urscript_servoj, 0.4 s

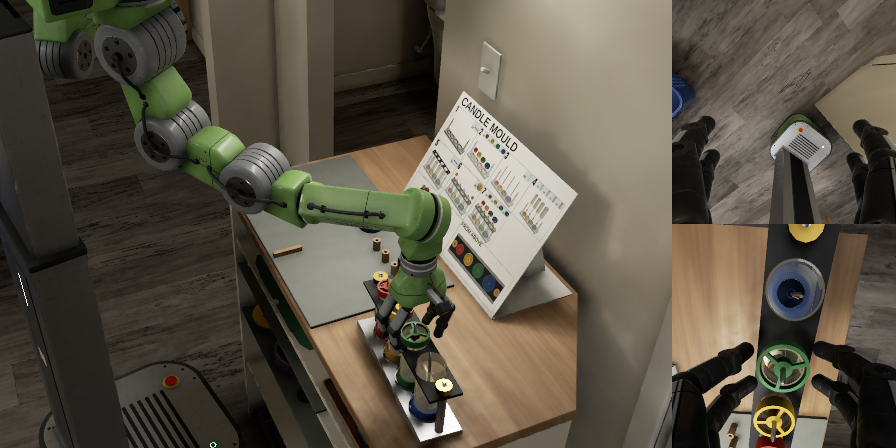R joints 62 15 49 38 136 127 -102, 333 -655 135, 2 -1 -100, -100 8 -2, 55, tips 19 -36 146, 18 35 146, -18 36 146, -18 -36 146. L joints 45 -21 94 44 105 165 -173, 363 478 250, 0 0 -100, 61 -79 0, 126, tips 18 74 147, 18 -74 147, -18 -74 147, -18 74 147. Torso joints 832. Base. Camera -372 -1475 1200, 44 66 -61, 84 -55 0
servoj([1.0735, 0.2660, 0.8605, 0.6604, 2.3694, 2.2108, -1.7725]) # right
rq_move(144) # right
set_thumb([0.019, -0.036, 0.146]) # right
set_index([0.018, 0.035, 0.146]) # right
set_middle([-0.018, 0.036, 0.146]) # right
set_ring([-0.018, -0.036, 0.146]) # right
servoj([0.7843, -0.3597, 1.6484, 0.7733, 1.8265, 2.8802, -3.0108]) # left
rq_move(0) # left
set_thumb([0.018, 0.074, 0.147]) # left
set_index([0.018, -0.074, 0.147]) # left
set_middle([-0.018, -0.074, 0.147]) # left
set_ring([-0.018, 0.074, 0.147]) # left
set_torso([0.832])
set_base([0.000, 0.000, 0.0000])

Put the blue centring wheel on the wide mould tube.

servoj([1.0464, 0.1908, 1.0013, 0.6677, 2.2739, 2.3474, -1.8265]) # right
rq_move(139) # right
set_index([0.018, 0.037, 0.146]) # right
set_middle([-0.018, 0.037, 0.146]) # right
set_ring([-0.018, -0.037, 0.146]) # right
servoj([0.7852, -0.3580, 1.6468, 0.7728, 1.8273, 2.8797, -3.0112]) # left
